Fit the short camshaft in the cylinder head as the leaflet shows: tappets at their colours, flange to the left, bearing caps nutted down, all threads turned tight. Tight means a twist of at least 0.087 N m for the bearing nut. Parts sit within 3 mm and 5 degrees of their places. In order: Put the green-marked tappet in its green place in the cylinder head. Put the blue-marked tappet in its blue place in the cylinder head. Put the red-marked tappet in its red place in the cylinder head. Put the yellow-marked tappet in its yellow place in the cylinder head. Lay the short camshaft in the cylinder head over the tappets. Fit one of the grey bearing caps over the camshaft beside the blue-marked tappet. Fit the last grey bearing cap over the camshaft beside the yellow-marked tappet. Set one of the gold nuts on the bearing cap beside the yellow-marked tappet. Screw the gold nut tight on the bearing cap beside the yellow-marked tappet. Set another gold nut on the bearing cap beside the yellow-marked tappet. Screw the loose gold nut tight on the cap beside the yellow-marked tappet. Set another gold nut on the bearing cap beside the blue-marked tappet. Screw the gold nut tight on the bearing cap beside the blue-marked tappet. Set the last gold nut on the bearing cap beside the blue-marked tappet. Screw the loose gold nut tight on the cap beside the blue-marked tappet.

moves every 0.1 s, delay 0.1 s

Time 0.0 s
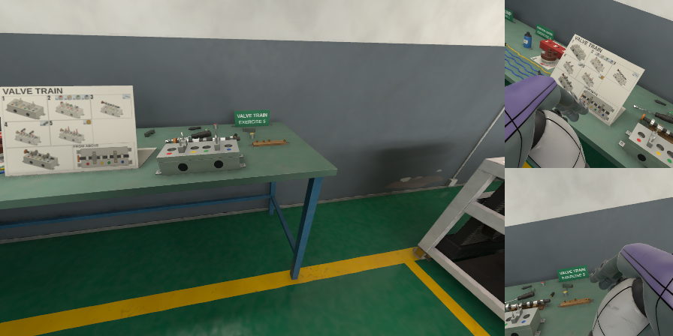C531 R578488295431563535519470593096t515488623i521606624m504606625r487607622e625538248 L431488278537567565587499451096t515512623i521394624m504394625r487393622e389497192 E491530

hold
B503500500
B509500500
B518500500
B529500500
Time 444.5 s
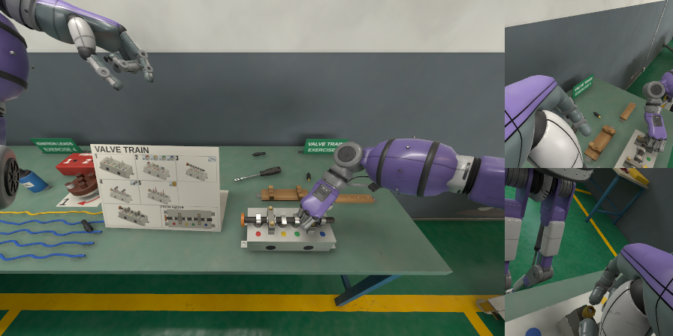C543 R544617315496600497421495439009t517530606i518564607m507543574r490540566e605544281 L445523337548577459436500423025t515481625i515425625m506457574r490460566e403541289 E500542

R500500499500449499500e465498528
R500500499500450499500
R500500499500450499500e469495520
R501501498500451499500
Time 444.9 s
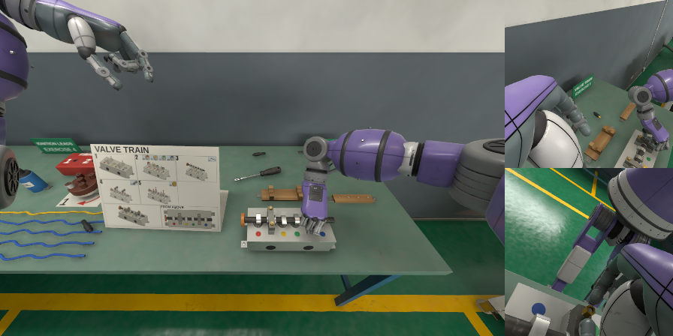C543 R544617315499600495488495401009t517530606i518564607m507543574r490540566e591544292 L445523337548577459436500423025t515481625i515425625m506457574r490460566e403541289 E500542

R501501499501455500500
R501501499500465500500
R500501499500475500500e490495506
R500501500500488499500
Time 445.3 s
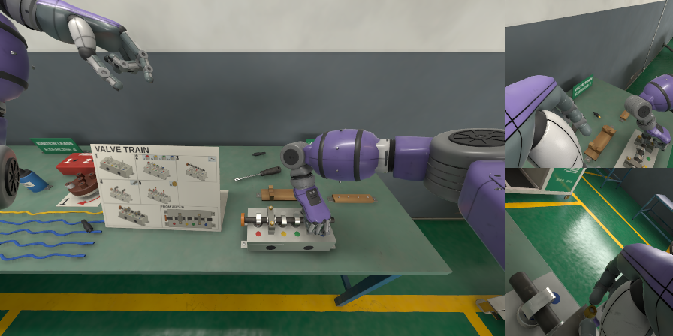C543 R545618314502600495543495410009t517530606i518564607m507543574r490540566e583543297 L445523337549577459436500423025t515481625i515425625m506457574r490460566e403541289 E500542

hold
R500499500500500500500
hold
R500500500
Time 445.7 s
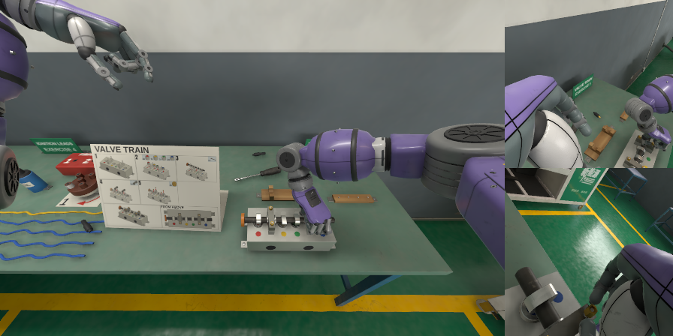C543 R545618314503600496549495413009t517530606i518564607m507543574r490540566e581542298 L445523337549577459436500423025t515481625i515425625m506457574r490460566e403541289 E500542

Rt500504500i500497500
Rt500505500i500496500
Ri500495500
Ri500495500
Ri500495500
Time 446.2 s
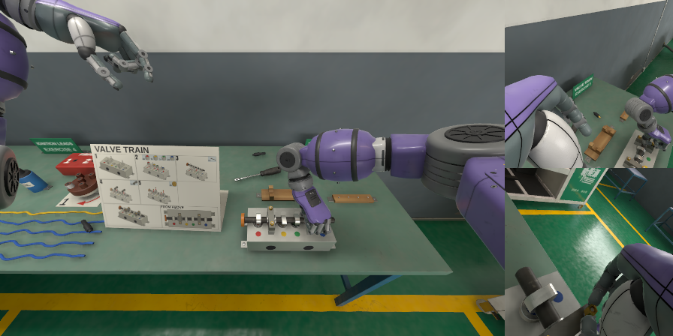C543 R545618314502600496549495413003t517534606i518561608m507543574r490540566e581542298 L445523337549577459436500423025t515481625i515425625m506457574r490460566e403541289 E500542

Rt500501500i500498500
Rt500502500i500501500
R500500500t501503500
Rt501501499i501496499r500500499
Rt501504497i501492497m500500497r500500497
Rt501507495i502490495
Rm500500497r500500497
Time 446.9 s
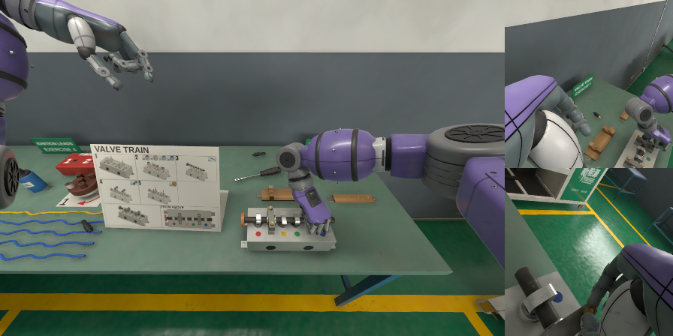C543 R545618314502600496549495413000t518536606i519557608m507543573r490540565e581542298 L445523337549577459436500423025t515481625i515425625m506457574r490460566e403541289 E500542

R500500501500503500500t501508496i502491496m500500497r500500497
R500500501500511500500m500500497
R500500501500521500500m500500497r500500497
R500500501501533500500m500500497r500500497
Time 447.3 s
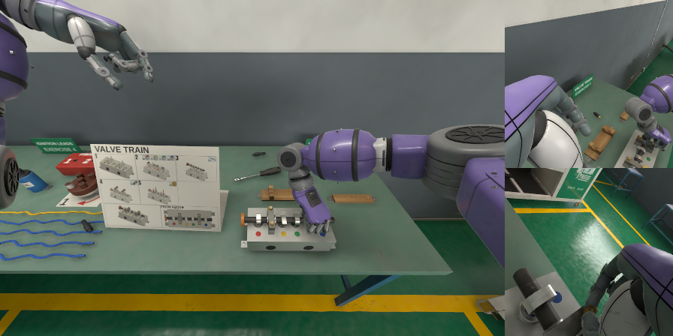C543 R545618314502600495547495412000t517537605i520556608m507544570r490541562e582543298 L445523337549577459436500423025t515481625i515425625m506457574r490460566e403541289 E500542

R500500501501542500500e519503489
R500500502500548500500m500500497r500501497
R500500502500550500500
R500500502500551500500e533502477
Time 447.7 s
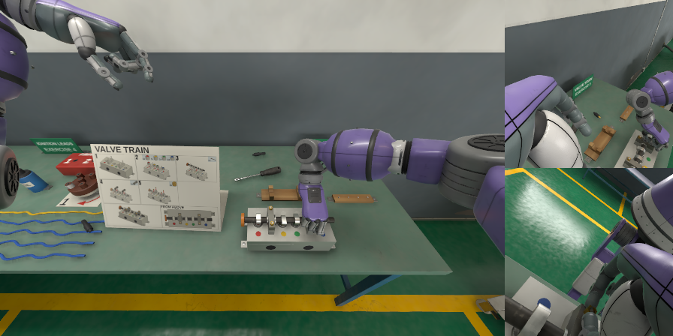C543 R544618315500600496491496400000t517537606i520556608m507544566r490541558e589544294 L445523337549577459436500423025t515481625i515425625m506457574r490460566e403541289 E500542

R501500501500550501500t502508496i500491495m500501498r499501499
R501500501500550501500e535497470
R501500501500551500500
R501500501500551500500
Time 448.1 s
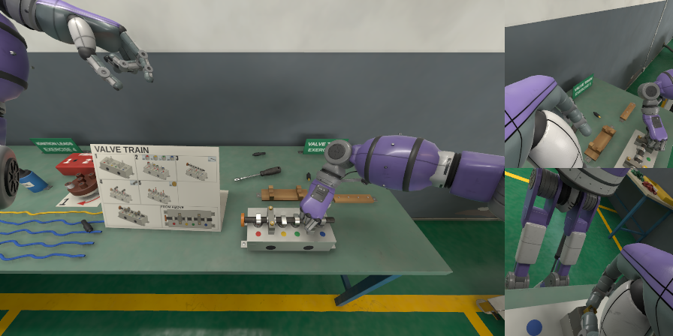C543 R544618315497600497428496431000t518536606i519556608m507544563r490542556e602545283 L445523337549577459436500423025t515481625i515425625m506457574r490460566e403541289 E500542

R501500501501551500500e531494463
R501500501501550500500
R502500500501548501500
R501500500501541501500e515490475
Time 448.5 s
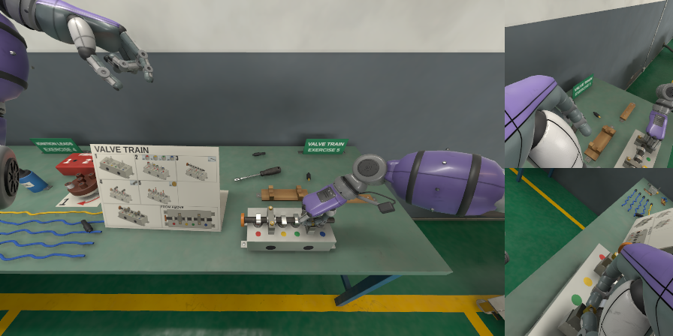C543 R545618316497600500400497495000t518536606i519556608m507545563r489542556e614542269 L445523337549577459436500423025t515481625i515425625m506457574r490460566e403541289 E500542

R501500500500535501500
R501500500500531500500
R500500499500531500500e506506485
R500500499500531500500e506516483
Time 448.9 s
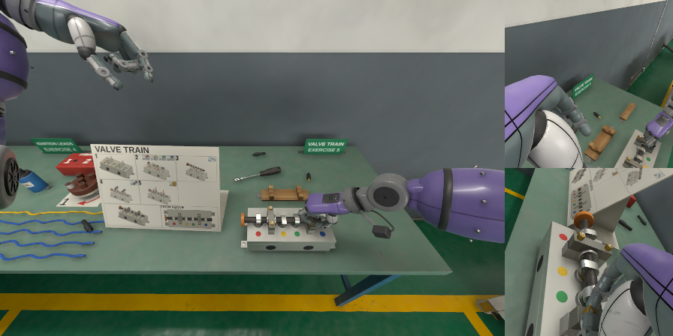C543 R545618316497600502411496546000t518536606i519556608m507545563r489542556e619539261 L445523337549577459436500423025t515481625i515425625m506457574r490460566e403541289 E500542

R501500499500531500500
R501501499500534500500
R500501499500539500500
R500500499500545500500
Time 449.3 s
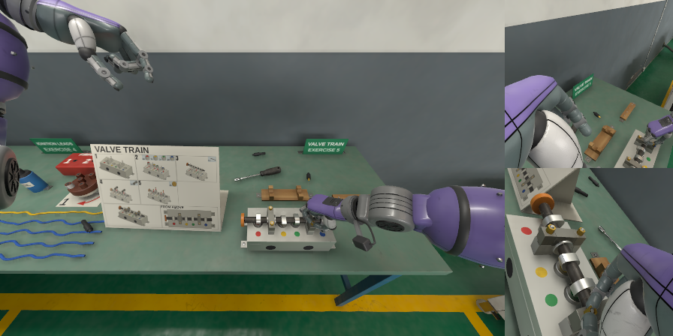C543 R546618315498600503439496579000t517536606i519556608m507545563r489542556e621545256 L445523337549577459436500423025t515481625i515425625m506457574r490460566e403541289 E500542

R500500499500549500500
R500500500501550499500
R500500499500549499500e473528534
R500500499500544499500
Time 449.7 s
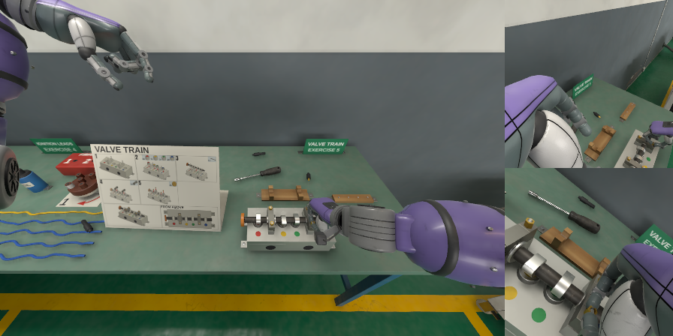C543 R546618315499600504499496600000t517536606i519556608m507545563r489542556e616554262 L445523337548577459436500423025t515481625i515425625m506457574r490460566e403541289 E500542

R500500499500535498500
R500500499500524498500
hold
R500500500499504499500
